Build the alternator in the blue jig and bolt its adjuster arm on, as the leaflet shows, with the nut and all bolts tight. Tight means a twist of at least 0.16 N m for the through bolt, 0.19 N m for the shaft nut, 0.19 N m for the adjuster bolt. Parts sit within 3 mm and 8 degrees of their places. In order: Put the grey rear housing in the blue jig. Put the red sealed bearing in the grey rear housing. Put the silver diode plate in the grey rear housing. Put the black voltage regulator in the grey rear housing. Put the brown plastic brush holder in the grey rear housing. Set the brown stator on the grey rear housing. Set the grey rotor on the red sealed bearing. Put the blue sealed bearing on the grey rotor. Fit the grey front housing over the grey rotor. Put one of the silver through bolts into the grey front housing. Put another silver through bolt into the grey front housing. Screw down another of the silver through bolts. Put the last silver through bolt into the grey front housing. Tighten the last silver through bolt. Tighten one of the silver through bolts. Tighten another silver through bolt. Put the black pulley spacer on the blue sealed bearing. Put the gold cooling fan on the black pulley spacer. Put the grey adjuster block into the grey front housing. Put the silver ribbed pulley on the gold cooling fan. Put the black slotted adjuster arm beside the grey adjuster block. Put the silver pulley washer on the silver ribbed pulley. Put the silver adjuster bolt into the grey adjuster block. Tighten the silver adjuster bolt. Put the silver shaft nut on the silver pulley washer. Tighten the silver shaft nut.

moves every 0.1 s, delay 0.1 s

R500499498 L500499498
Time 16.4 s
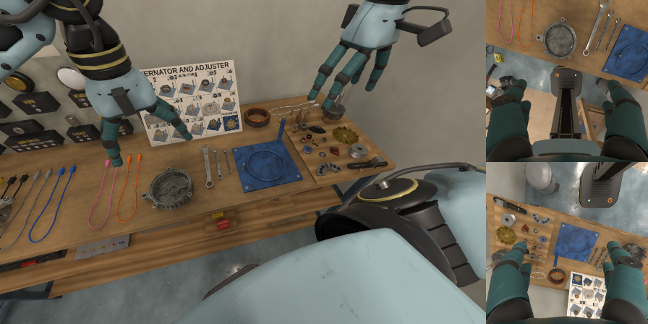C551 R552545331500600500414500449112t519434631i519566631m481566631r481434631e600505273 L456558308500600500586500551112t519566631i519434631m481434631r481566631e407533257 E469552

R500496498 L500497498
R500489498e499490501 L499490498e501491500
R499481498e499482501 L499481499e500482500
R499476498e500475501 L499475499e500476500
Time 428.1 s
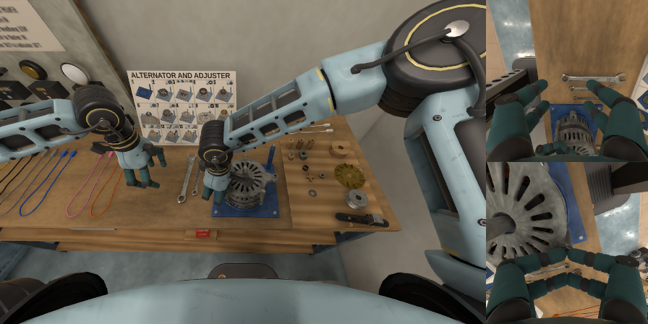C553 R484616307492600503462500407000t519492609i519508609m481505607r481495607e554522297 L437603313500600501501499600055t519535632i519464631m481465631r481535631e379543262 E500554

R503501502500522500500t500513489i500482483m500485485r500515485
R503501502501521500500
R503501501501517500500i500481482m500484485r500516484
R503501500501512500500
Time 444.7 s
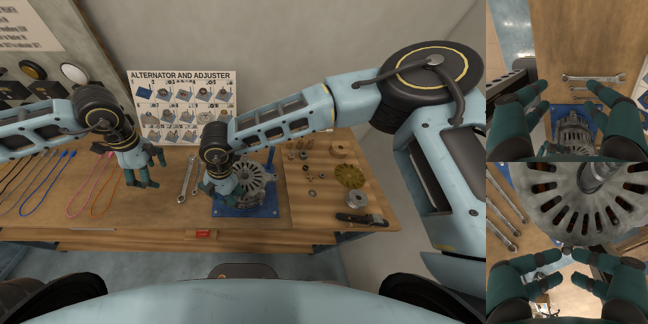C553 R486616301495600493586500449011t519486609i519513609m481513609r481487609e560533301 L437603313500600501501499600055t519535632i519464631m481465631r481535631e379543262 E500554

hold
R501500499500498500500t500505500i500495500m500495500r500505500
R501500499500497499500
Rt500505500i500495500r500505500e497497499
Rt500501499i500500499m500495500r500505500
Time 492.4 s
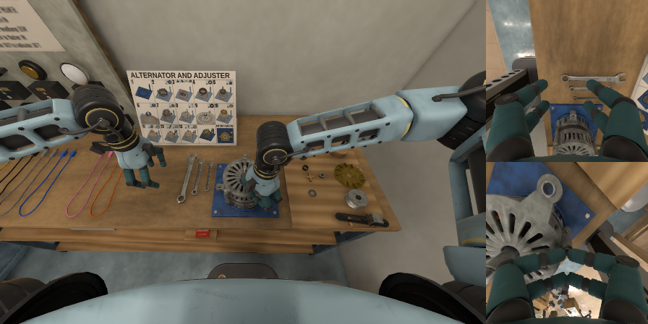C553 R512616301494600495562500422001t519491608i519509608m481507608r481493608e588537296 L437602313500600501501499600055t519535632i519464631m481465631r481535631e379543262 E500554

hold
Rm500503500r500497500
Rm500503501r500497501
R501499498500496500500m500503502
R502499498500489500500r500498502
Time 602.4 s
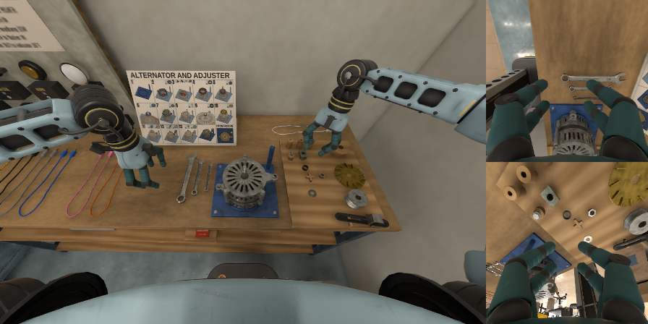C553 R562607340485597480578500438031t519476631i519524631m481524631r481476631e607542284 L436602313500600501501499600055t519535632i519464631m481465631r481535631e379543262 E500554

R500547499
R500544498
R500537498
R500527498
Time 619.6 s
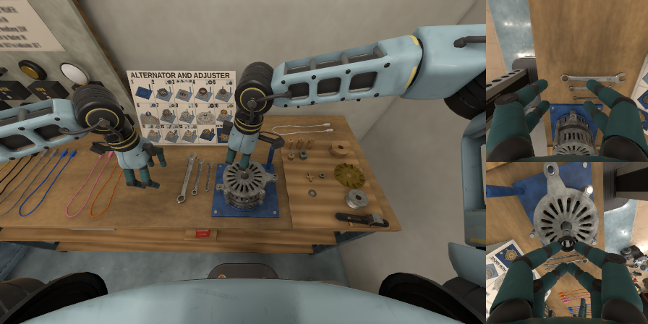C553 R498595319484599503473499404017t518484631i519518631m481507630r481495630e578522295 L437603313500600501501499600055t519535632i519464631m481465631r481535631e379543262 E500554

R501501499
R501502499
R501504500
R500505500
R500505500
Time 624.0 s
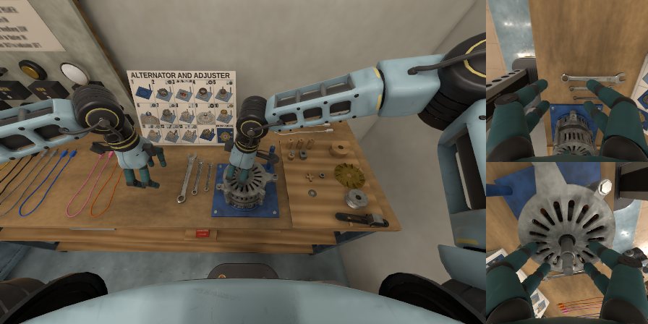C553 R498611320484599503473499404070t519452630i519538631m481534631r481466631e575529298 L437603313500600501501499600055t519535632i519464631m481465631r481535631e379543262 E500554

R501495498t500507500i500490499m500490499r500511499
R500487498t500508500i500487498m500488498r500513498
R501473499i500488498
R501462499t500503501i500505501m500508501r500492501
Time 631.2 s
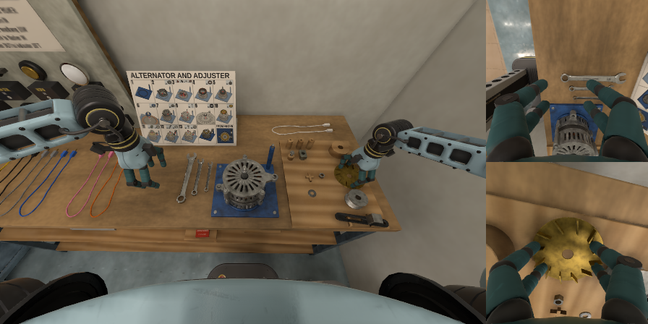C553 R606639334500600500519500402070t519454631i519541631m481547631r481460631e620550267 L436603313500600501501499600055t519535632i519464631m481465631r481535631e379543262 E500554

R500489499t497504501i500527495r500471495
R499486499m500496500r500470494
R499482499t497505500i500528494
R499478499r500469494
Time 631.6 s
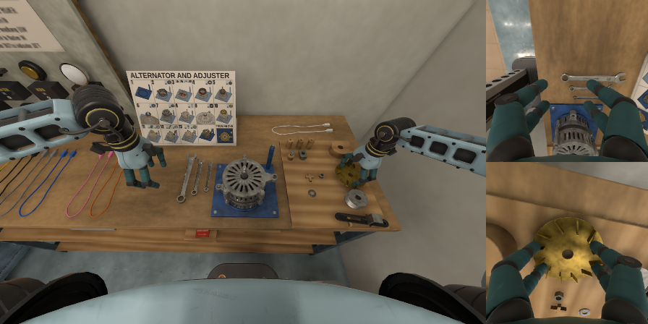C553 R606637334500600500518500402071t519454632i519541632m481547631r481460631e621550266 L436603313500600501501499600055t519535632i519464631m481465631r481535631e378543262 E500554

R499480499i500529493m500495500r500468493
R500484499t496505499r500467493
R500490499t496506499i500530493m500494500r500466492
hold
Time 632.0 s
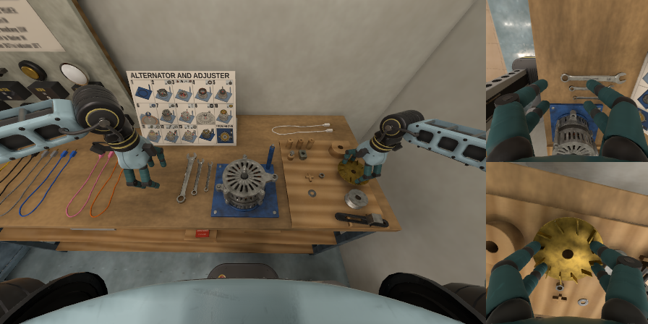C553 R606630334500600501518501402070t519454631i519541631m481546631r481460631e622548264 L436603313500600501501499600055t519535632i519464631m481465631r481535631e379543262 E500554

Ri500531493m500493501r500465492
Ri500532492m500493500r500464491
Rt496507500r500463491
Ri500533492m500492500r500462490
R499495499
R499489499t496508500i500534491m500491500r500461489
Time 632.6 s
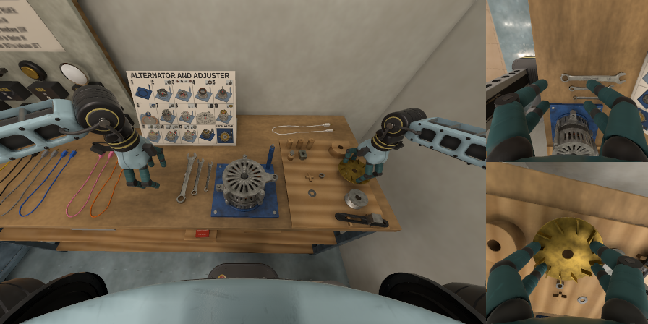C553 R606630334500600500518500402070t519455631i519541631m481546631r481460631e622548264 L436603313500600501501499600055t519535632i519464631m481465631r481535631e378543262 E500554

R499476499i500534491r500460489
R500460499i500535491
R500445499m500490500r500459488
R500435499t495509500i500536490r500458488
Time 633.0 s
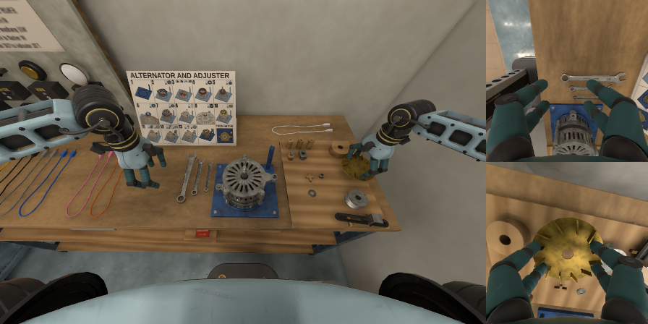C554 R606621334500600501518501402070t519455631i519541631m481546631r481460631e623547262 L436603313500600500501500600055t519535632i519464631m481465631r481535631e378543262 E500554

R498432498i500537490e500483497
R496435498r500457487
R487445497t495510500i500538489m500489500
R474461495r500456486
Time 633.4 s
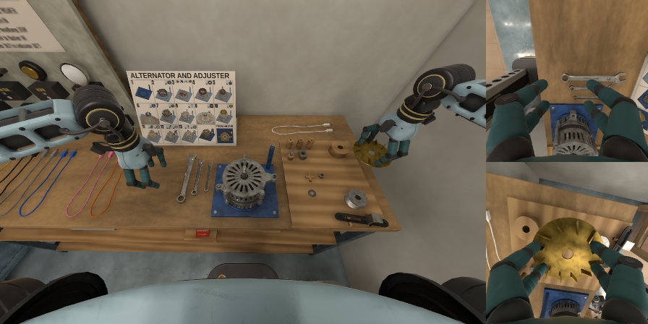C553 R606600334499600501518501402070t519454631i519541631m481546631r481460631e623543259 L436603313500600500501500600055t519535632i519464631m481465631r481535631e378543262 E500554

R459476493i500539489
R446487490m500488500
R437494489t495511500i500540488r500455485
R432497488
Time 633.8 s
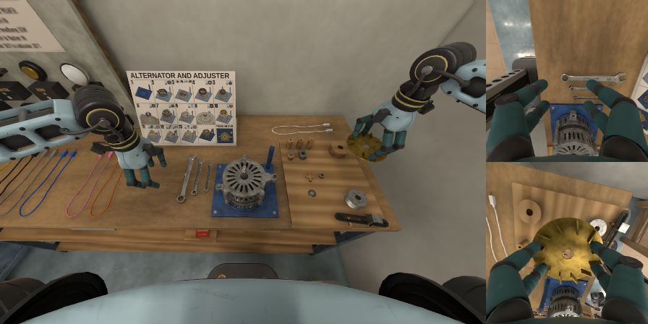C553 R590592332500600501518501402070t519455631i519541631m481546631r481460631e622539262 L436603313500600500501500600055t519535632i519464631m481465631r481535631e378543262 E500554

R431499487i500541487r500454484e485487524
R430499487m500487499
R431499487t495512500i500542487m500487500
R430499487
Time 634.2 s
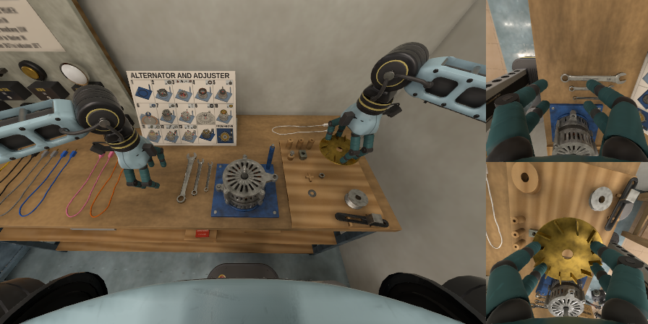C553 R570592329500600501518501402070t519455631i519541631m481545631r481460631e619536267 L436603313500600501501499600055t519535632i519464631m481465631r481535631e379543262 E500554

R430500487i500543486m500487500
R430500487
R430500487499500501500t495513500i500544486m500486500e462486535
R430499487
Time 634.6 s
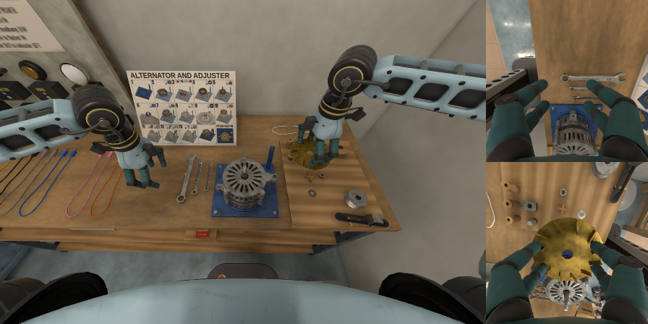C553 R547592325501600500518500402070t519455631i519541631m481545631r481460631e610532278 L437603313500600501501499600055t519535632i519464631m481465631r481535631e379543262 E500554

R430499487i500544485
R431499487
R431499487t494513499i500544484m500485499
R432500488
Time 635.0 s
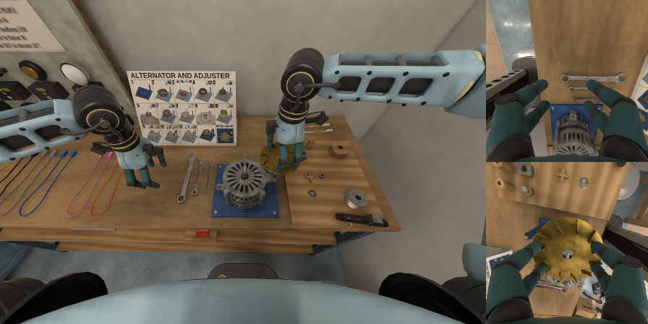C554 R525592322501600500518500402070t519455631i519542631m481546631r481460631e596528289 L437603313500600501501499600055t519535632i519464631m481465631r481535631e379543262 E500554

R439501489
R450503490t494513499m500484500
R465507492i500544485e469500509
R480510495m500483500
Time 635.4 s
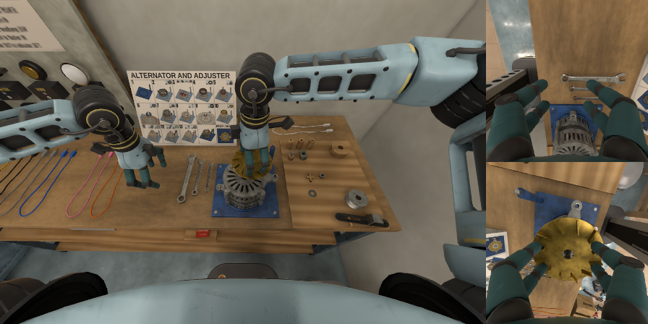C554 R505594318501600499519499402070t519455631i519542631m481546631r481460631e577527297 L437603313500600501501499600055t519535632i519464631m481465631r481535631e379543262 E500554

R492509497t494513499
R498506498
Rt494514499m500482500
R500500499
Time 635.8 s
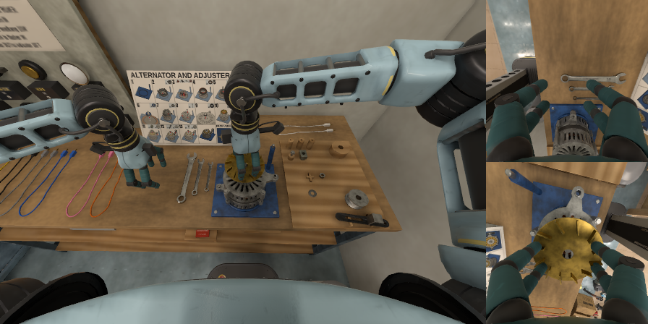C554 R502596318500600500518500402070t519455631i519542631m481546631r481460631e575527298 L437603313500600501501499600055t519535632i519464631m481465631r481535631e379543262 E500554

hold
Rm500481500
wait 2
R502500499t494514498m500480499
R502502499
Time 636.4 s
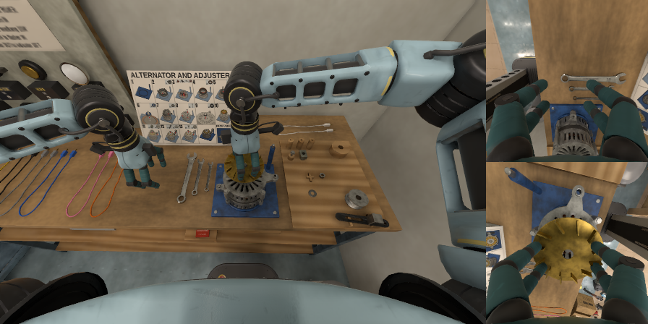C554 R502596318500600500518500402070t519456631i519542631m481546631r481460631e575527298 L437603313500600501501499600055t519535632i519464631m481465631r481535631e379543262 E500554

R502503499
R502504499m500479499
R502504499
R502504499
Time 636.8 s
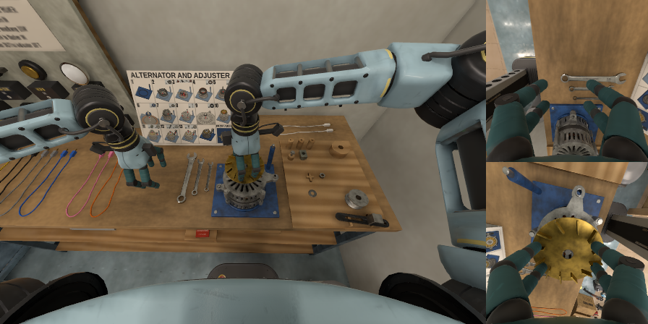C554 R502597318500600500518500402070t519456631i519542631m481546631r481460631e575528298 L437603313500600501501499600055t519535632i519464631m481465631r481535631e379543262 E500554

R502504499
R501504499t494515499m500478499
R501506499
R501508499
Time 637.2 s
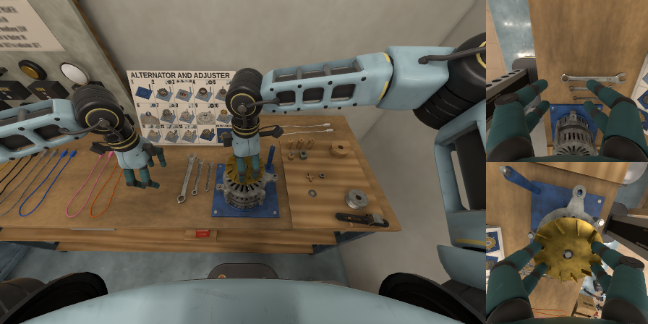C554 R502599318500600500518500402070t519456631i519542631m481546631r481460631e575529298 L437603313500600501501499600055t519535632i519464631m481465631r481535631e379543262 E500554

R501513498t493515499
R501517498m500477498
R501519499
R501518499r500454485
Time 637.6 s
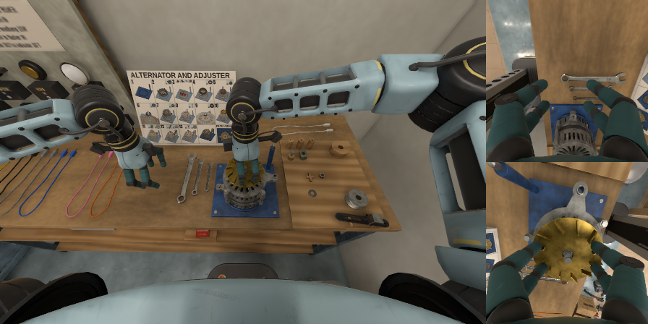C554 R502604318500600500518500402070t519456631i519542631m481545631r481460631e575530299 L437603313500600501501499600055t519535632i519464631m481465631r481535631e379543262 E500554

R501514499
R501510499m500477498
R501508499m500476498
R501506499
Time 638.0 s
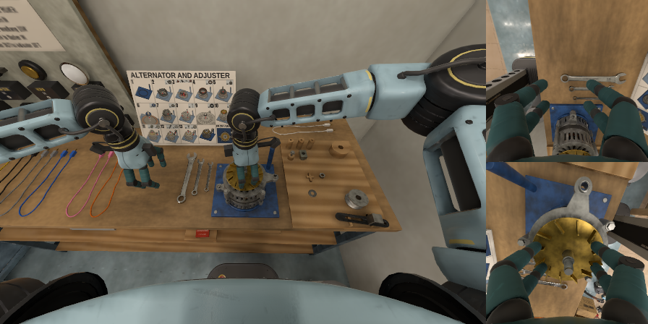C554 R502609318500600500519500402070t519455631i519542631m481545631r481460631e574533300 L437603313500600501501499600055t519535632i519464631m481465631r481535631e379543262 E500554

R501505499
R501503499t493516500
Rm500475498
hold
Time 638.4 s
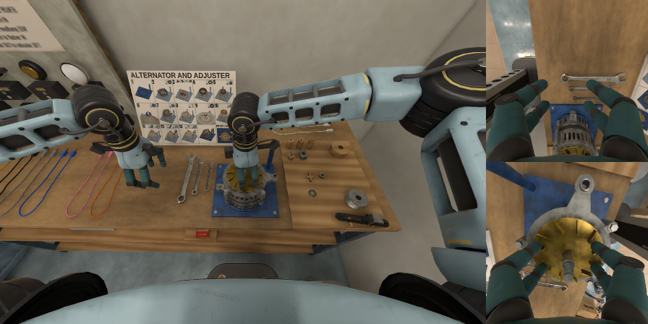C553 R502610319500600500518500402070t519456631i519542631m481545631r481460631e574534300 L437603313500600501501499600055t519535632i519464631m481465631r481535631e379543262 E500554

Rt493516499
R501501499
hold
Rm500474498
Rt498515499i500500501m500481499r500500501
R501500499t499512500i500491501m500486500r500509501
R501499499i500488500m500487500r500511500
Rt499511500i500488500m500488500r500511500
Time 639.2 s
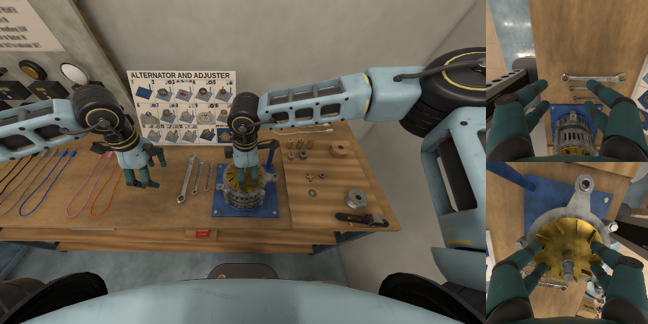C553 R502610319500600500518500402065t519459631i519540631m481544631r481462631e574534300 L437603313500600501501499600055t519535632i519464631m481465631r481535631e379543262 E500554

R501496499t500511500i500494500m500490500r500505500
R501491498t500505500i500495500m500495500r500503500
R501480498t500505500i500496500m500495500
R501468498t500507498i500489498m500491498r500511498
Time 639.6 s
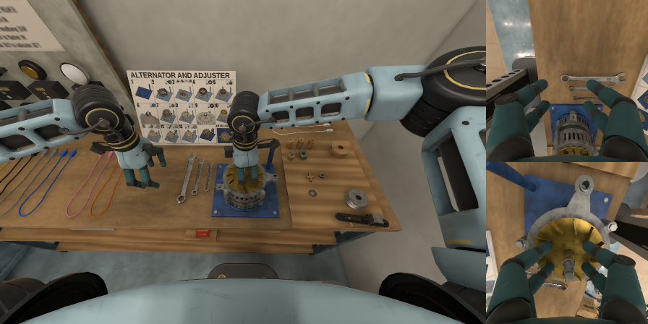C554 R502609318500600500518500402042t518471632i519530631m481530631r481472631e574533300 L437603313500600501501499600055t519535632i519464631m481465631r481535631e379543262 E500554

R502461499t500518494i500474491m500475492r500526491
R501461500t500501500i500500499m500499500r500499500
R507468502500496501500t500495501i500506501
R515478507499491502500i500513504r500486504
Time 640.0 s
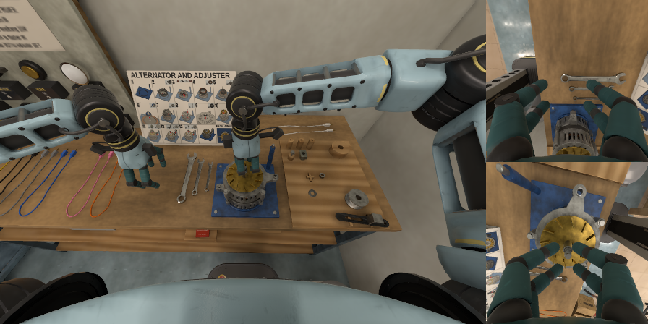C553 R502598318499600500519500402014t518483628i519513627m481515628r481488627e575529298 L437603313500600501501499600055t519535632i519464631m481465631r481535631e379543262 E500554

R531487517498481504500
R548494527497471506500
R562498536496462508500
R571500541494456509500e541519486
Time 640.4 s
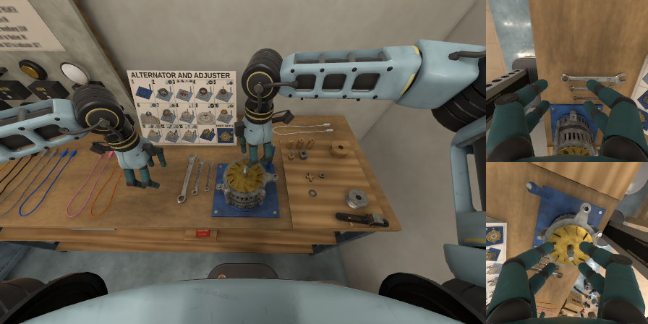C553 R511592323496600498536499407036t518474631i519526631m481526631r481474631e584530296 L437603313500600501501499600055t519535632i519464631m481465631r481535631e379543262 E500554

R575500543493453509500
R576500544492452508500
R575500545491452507500
R575501545490452506500
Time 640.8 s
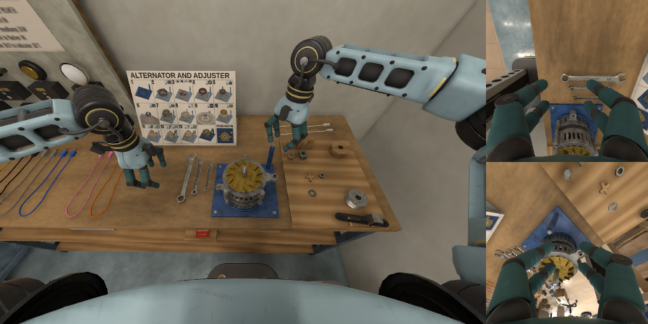C553 R533592337489598486577499436036t518473631i519526631m481526631r481474631e595536292 L436603313500600501501499600055t519535632i519464631m481465631r481535631e379543262 E500554

R569503542490455504500
R559507535491461502500
R544515525494471501500
R527526514496481500500
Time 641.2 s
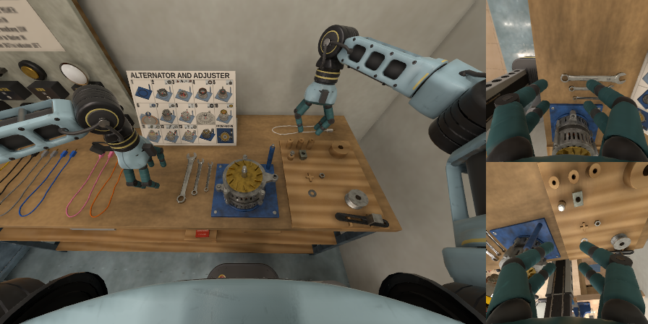C554 R557593351494595470598501482036t518473631i519526631m481526631r481474631e589541296 L436603313500600501501499600055t519535632i519464631m481465631r481535631e379543262 E500554

R514536506
R506544502
R502548500
R501550499501499499500
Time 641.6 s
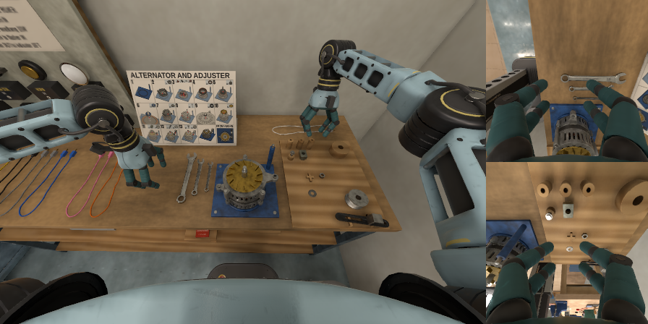C554 R564604355499594465600501498036t518473631i519526631m481526631r481474631e583547299 L437603313500600501501499600055t519535632i519464631m481465631r481535631e379543262 E500554

R500549499
R500547499
R500540499
R501529498
